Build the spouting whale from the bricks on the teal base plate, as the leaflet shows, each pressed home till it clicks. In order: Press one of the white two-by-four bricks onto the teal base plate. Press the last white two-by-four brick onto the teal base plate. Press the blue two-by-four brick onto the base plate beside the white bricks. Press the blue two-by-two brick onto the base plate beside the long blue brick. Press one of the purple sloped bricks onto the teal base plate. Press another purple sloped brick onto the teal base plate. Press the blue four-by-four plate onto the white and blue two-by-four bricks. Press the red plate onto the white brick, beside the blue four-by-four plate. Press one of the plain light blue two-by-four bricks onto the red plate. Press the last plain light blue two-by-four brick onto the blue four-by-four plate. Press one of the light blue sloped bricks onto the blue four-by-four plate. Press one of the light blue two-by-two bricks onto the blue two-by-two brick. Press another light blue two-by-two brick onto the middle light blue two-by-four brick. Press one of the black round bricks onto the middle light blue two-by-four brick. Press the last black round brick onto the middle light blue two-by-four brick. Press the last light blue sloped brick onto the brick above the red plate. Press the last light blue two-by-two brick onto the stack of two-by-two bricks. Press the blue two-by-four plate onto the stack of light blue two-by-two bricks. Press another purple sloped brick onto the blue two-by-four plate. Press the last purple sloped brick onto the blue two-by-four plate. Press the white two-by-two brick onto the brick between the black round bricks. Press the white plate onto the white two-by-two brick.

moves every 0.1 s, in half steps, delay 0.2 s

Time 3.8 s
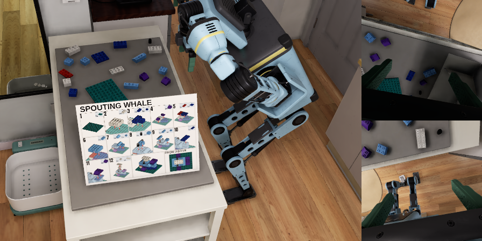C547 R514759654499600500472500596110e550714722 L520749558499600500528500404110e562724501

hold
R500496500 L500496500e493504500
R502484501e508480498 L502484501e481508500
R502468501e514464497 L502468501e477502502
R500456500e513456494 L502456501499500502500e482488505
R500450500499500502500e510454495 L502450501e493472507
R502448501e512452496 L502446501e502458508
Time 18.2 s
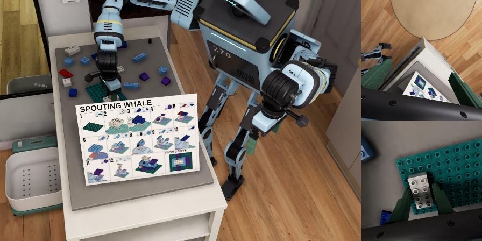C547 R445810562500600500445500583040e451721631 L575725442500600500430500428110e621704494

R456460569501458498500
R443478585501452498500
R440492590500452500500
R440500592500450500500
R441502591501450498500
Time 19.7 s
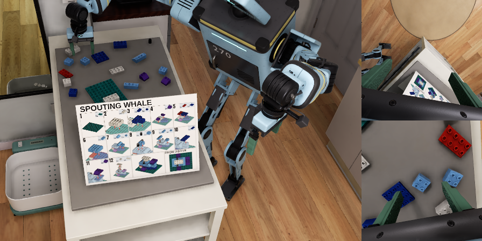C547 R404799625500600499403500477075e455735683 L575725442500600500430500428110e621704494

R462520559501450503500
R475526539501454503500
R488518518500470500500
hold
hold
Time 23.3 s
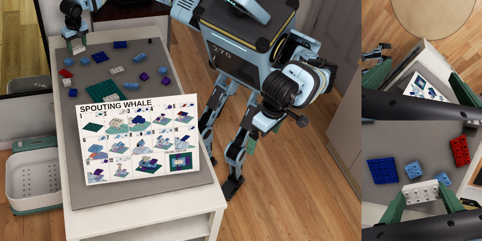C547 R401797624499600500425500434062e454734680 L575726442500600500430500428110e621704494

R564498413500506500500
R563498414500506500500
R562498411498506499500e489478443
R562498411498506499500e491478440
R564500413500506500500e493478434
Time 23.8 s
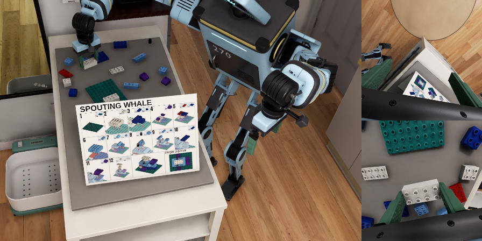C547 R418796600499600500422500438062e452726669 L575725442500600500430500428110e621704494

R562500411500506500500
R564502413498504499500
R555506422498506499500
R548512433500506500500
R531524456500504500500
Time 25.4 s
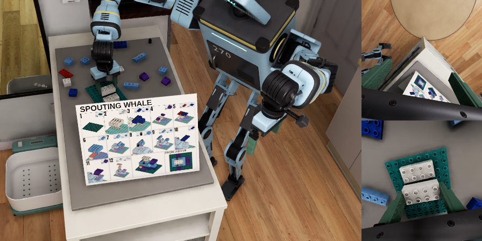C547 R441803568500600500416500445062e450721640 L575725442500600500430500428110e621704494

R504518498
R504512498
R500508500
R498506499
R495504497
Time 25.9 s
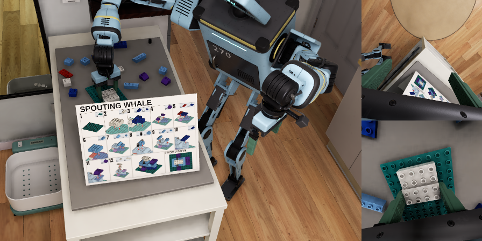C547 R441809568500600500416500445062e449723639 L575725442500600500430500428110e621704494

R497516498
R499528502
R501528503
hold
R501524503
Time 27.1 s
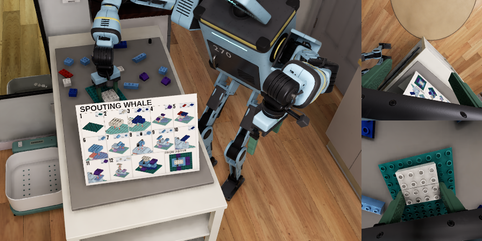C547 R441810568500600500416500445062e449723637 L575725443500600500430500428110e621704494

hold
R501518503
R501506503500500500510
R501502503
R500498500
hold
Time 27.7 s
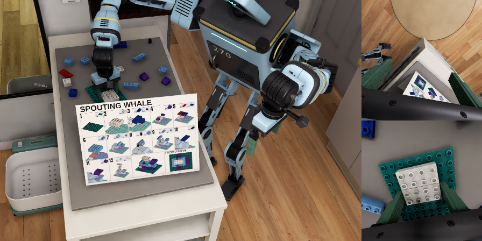C547 R441810568501600500416501445072e449723638 L575726442500600500430500428110e621704494

hold
hold
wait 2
R499476502
R501452510500502500503
R504446538500506500500
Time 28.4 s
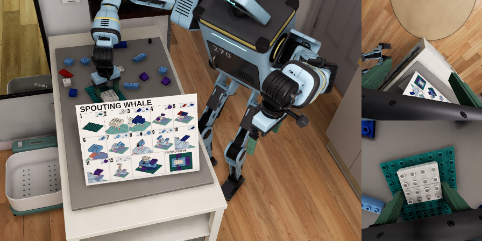C547 R441810568500600500416500445072e449723638 L575725442500600500430500428110e621704494

R504458572500510500500
R505474591500512500500
R507488600500514500500
R506498601502514501500e510536614
R506500601503512499500
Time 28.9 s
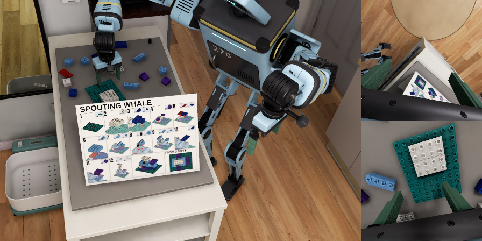C547 R442799581500600500413500451075e450719654 L575725442500600500430500428110e621704494

R508502603501512498500
R508502603501512498500
R508504603503514499500
R508502603503514499500
R508502603501512498500e567636577
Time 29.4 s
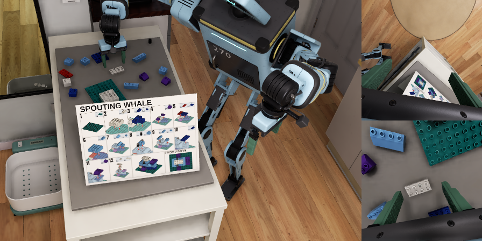C547 R444798609500600499408500462075e457735685 L575725442500600500430500428110e621704494

R508502603501512498500e573610564
R507504607503514499500e579570563
R505502606504514500500e576536559
R505506599503512499500e574514555
R506512587503512499500e568502549
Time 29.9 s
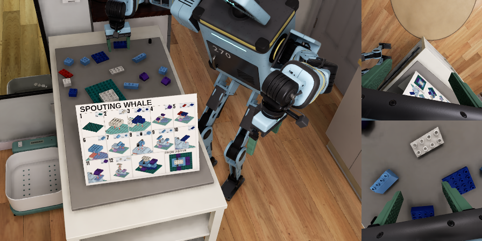C547 R446799636500600499404500473075e475766705 L575725442500600500430500428110e621704494

R503518566502512501500e557488541
R500522540502512501500e536482528
R500516522e519488515
hold
hold
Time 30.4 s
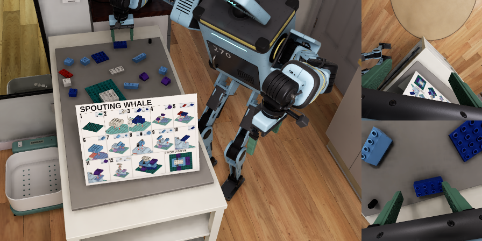C547 R448803656500600500401500485075e493766717 L575725442500600500430500428110e621704494

hold
R484514502500498500500e494486501
R472526503500494500500e491474503
R479522503e493480503
R492514502
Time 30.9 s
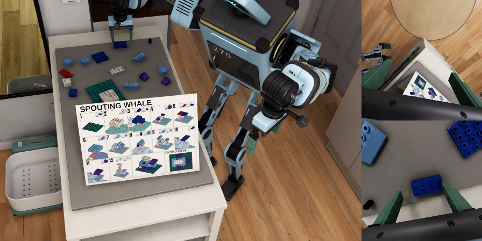C547 R445806657500600500401500484075e492765718 L575725442500600500430500428110e621704494

R498518499
R500526500
R502518501
R502506501
hold
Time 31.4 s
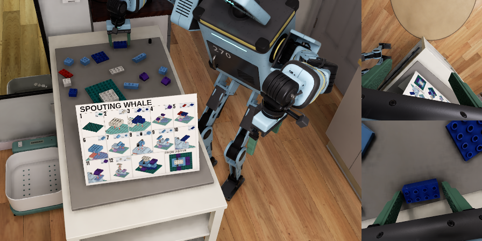C547 R443811657500600500402500483075e491762718 L575725442500600500430500428110e621704494

R500500500500500500460
R500500500500500500460
R500500500500500500460
R500500500500500500490
R500500500500500500490
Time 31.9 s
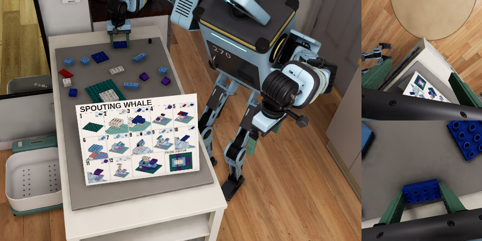C547 R444812657500600500402500483062e492763718 L575725442500600500430500428110e621704494

R500500500500500500490
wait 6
R498474499
R499450494
R498438470500494500500
R495440442500490500500
R491458418500488500500
R491478404500488500500
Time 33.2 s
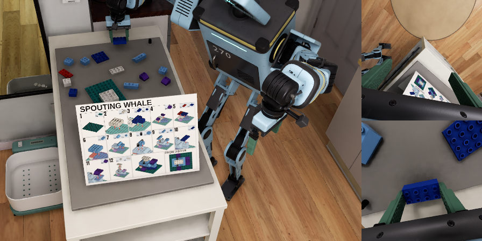C547 R443801653500600500402500480062e485760715 L575725442500600500430500428110e621704494

R491492399500488500500
R492498397500488500500
R491500396499488502500
R491500396497488501500
R490498398497488501500
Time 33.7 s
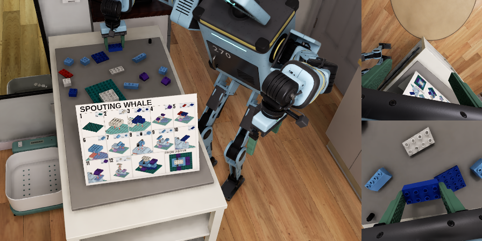C547 R441797630500600501405500470062e468751702 L575725442500600500430500428110e621704494

R491498399498488499500
R492498397500488500500e456458405
R491500399499488502500e465470403
R493502400499488502500
R492502402498486499500
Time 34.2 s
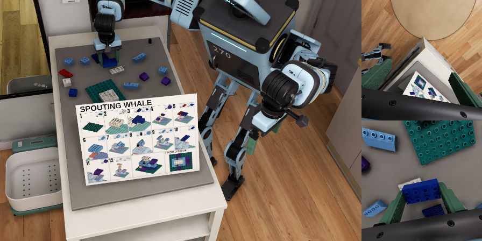C547 R438796599500600501409501458062e451735672 L575726442500600500430500428110e621704494

R493508412498486499500
R493514426499488502500
R497524453499490502500
R500528478
R499518494500498500500
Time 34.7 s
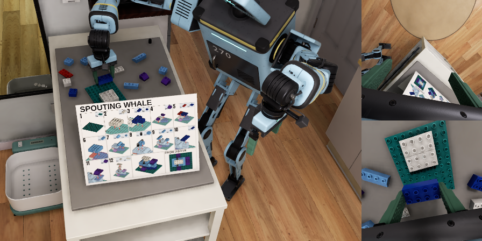C547 R436798577500600501414500449062e447731653 L575726442500600500430500428110e621704494

R497506501500498500500
hold
hold
R500504500
R497512501500502500500
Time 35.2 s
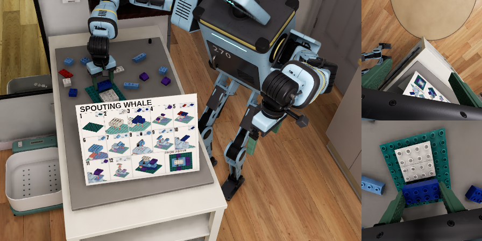C547 R436802574500600500416500446062e447732650 L575725442500600500430500428110e621704494

R497522501
R500526500
R503524499e498518499
R504518498e498514499
R503512499
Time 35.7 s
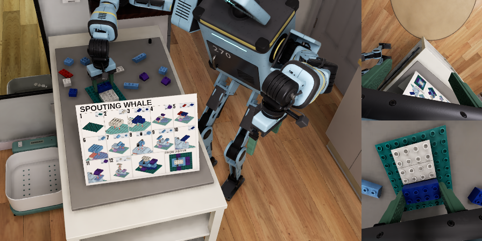C547 R436806575500600500415500447062e447733649 L575725442500600500430500428110e621704494

R501506498
R497504498
R495506497
R498522499e500496496
R501534503e500496496
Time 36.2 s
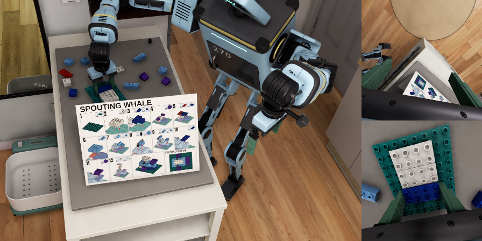C547 R436809574500600500416500446062e447735648 L575725442500600500430500428110e621704494

R501536503e500500493
R501532503
R501532503500500500500
hold
R501530503
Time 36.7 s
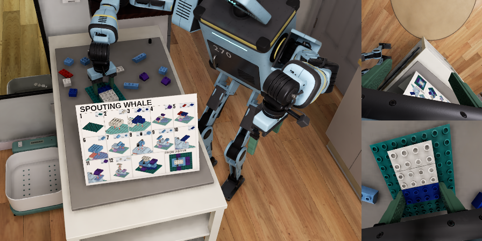C547 R436810574500600500416500446062e447733647 L575725443500600500430500428110e621704494

R501518503
R501504503500500500510
R501502503
R502500501
hold
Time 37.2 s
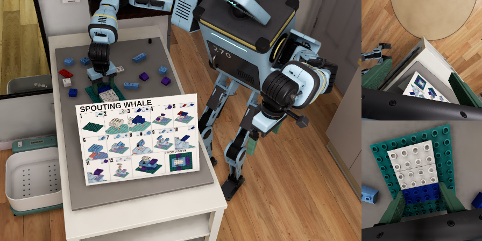C547 R436810574500600500416500446072e447733648 L575726442500600500430500428110e621704494

hold
hold
hold
hold
hold
R497476501500496500500
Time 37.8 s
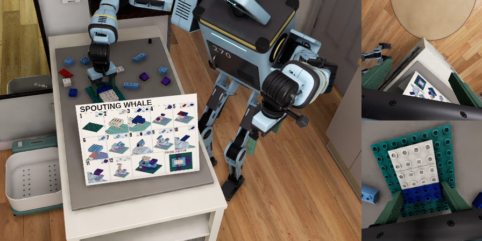C547 R436810574500600500416500446072e447733648 L575725442500600500430500428110e621704494

R488452500500488500471
R461446494500468500500
R432458492500448500500
R410478487501438498500
R403494488501436498500
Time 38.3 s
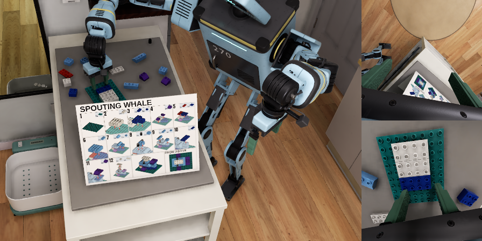C547 R428800573500600500430500429043e447730647 L575725442500600500430500428110e621704494

R408506488500436500500
R418514490500438500500
R441524493500438500500
R460528496499440502500
R481520497499462502500
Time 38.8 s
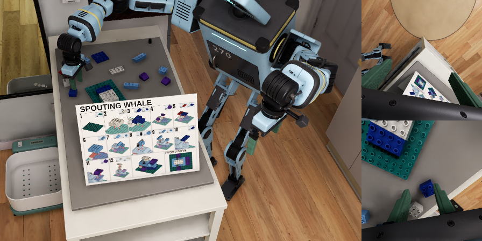C547 R407800571500600501475501403043e447733636 L575725442500600500430500428110e621704494

hold
R500500500500498500500
hold
hold
R499512497
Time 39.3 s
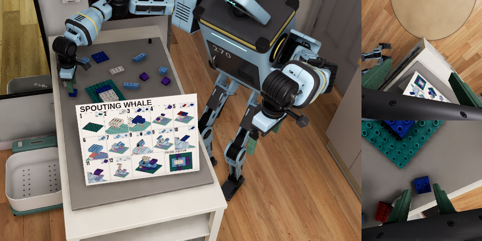C547 R403803570500600500498500400043e448736632 L575725442500600500430500428110e621704494

R499526497500498500500e499520497
R498536499
R497536501
R501522498
hold
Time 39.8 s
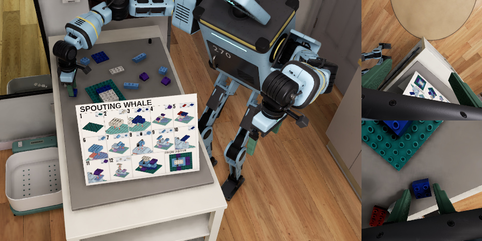C547 R403810570500600500499500400043e448740631 L575725442500600500430500428110e621704494

R500500500
R499500502500500500460
R500500500500500500460
R500500500500500500464
hold
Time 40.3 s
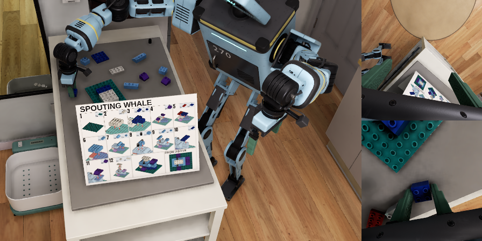C547 R403811570500600500499500400031e448741631 L575725442500600500430500428110e621704494

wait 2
R500472500500502500500
R506444502500508500500
R531432511500532500500
R559440524500558500500
R581460533500572500500
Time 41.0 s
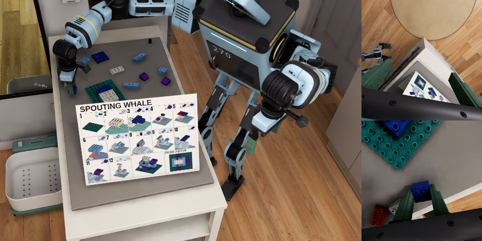C547 R403805570500600500496500400030e447737632 L575725442500600500430500428110e621704494

R595482537500574500500
R593500536500574500500
R580512530501572498500
R552526519501560498500e500510529
R525532509500546500500e498516511
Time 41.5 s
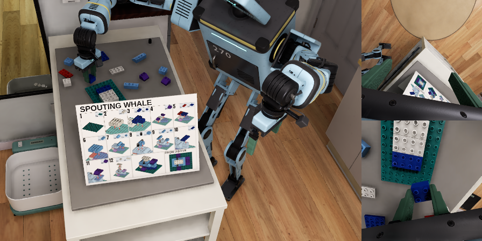C547 R426797579499600500433499425030e448729654 L575725442500600500430500428110e621704494

R509522504500524500500
hold
R500502500
hold
hold
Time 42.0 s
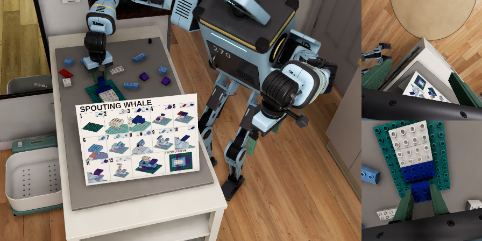C547 R432801581500600500416500446030e448731655 L575725442500600500430500428110e621704494

hold
R499506502500502500500
R496514502
R496524502
R499528502
R503524499
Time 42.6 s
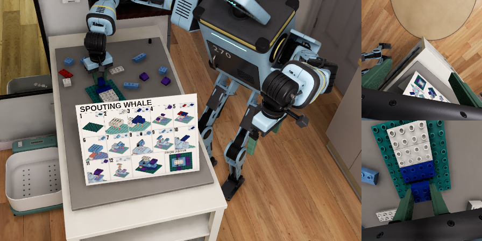C547 R431803581500600500415500447030e448732655 L575725442500600500430500428110e621704494

R504518498
R504510498
R501506498
R497504498
R495504497
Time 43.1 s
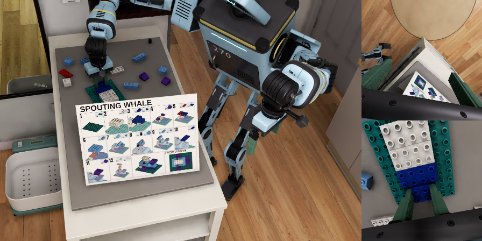C547 R432809581500600500415500447030e447734654 L575725442500600500430500428110e621704494

R498512499
R501520503
R501520503
hold
hold
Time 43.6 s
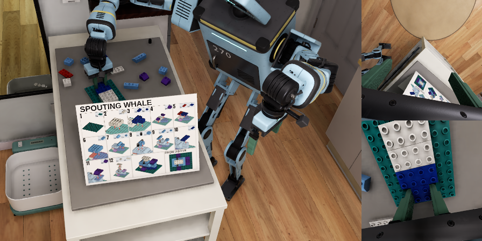C547 R431810580499600500415499447030e447734654 L575725442500600500430500428110e621704494

R501522503
R501526503
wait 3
R501532503
R501536503
hold
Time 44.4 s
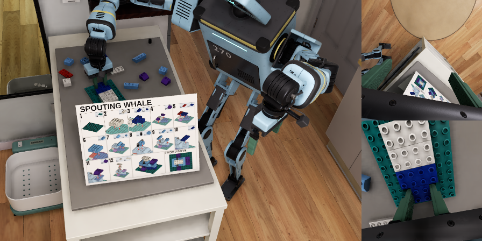C547 R431810580500600499415499447030e447734654 L575726442500600500430500428110e621704494

hold
R501520503
R501506503503500499510
R501502503
R502498501
hold
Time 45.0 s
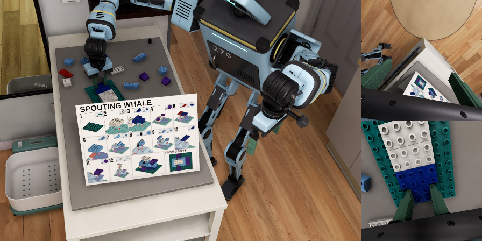C547 R431810580500600499415500447036e447734654 L575726442500600500430500428110e621704494

hold
hold
hold
hold
hold
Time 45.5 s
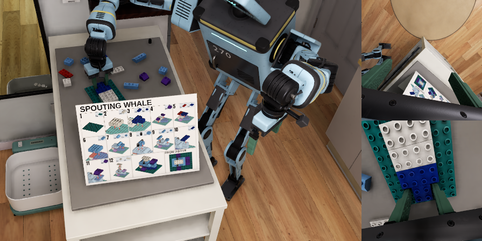C547 R431810581500600500415500447040e447734654 L575725442500600500430500428110e621704494

R504474500
R512450503500498500503
R542446515500492500500
R573458531500488500500e507494548
R592476538500486500500e507508552
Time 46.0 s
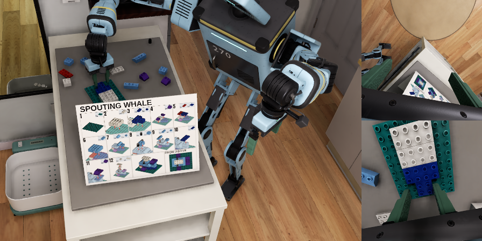C547 R436802582500600500417500445043e448731657 L575725442500600500430500428110e621704494

R598492540500486500500e507508548
R601500539501484498500e507504538
R599502538501484498500e506504528
R597508539501486498500e505506522
R587514535501486498500e502508511
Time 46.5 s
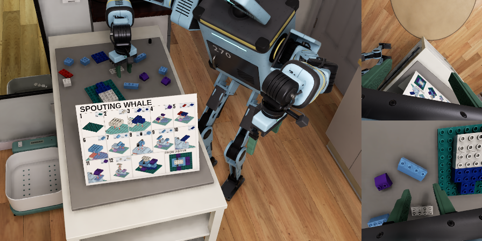C547 R459798591500600500424500435043e450732667 L575725442500600500430500428110e621704494

R565520525500486500500
R542524515500486500500
R521518509
hold
R500502500
